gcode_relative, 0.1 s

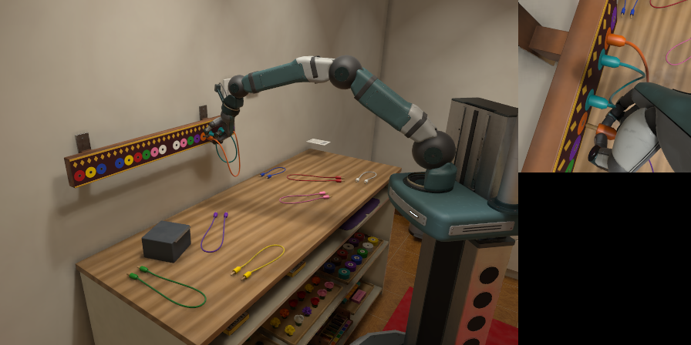R 702 -385 1102, 82 4 -57, -51 -42 -75, 3, tips 18 33 107, 18 58 108, 7 45 63. Base. Camera 710 968 1506, -13 -92 -37, -99 15 0

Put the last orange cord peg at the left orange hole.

G91 G1 X0.3 Y-0.8 Z-0.2 A-0.1 B0.6 C0.5 S0.0
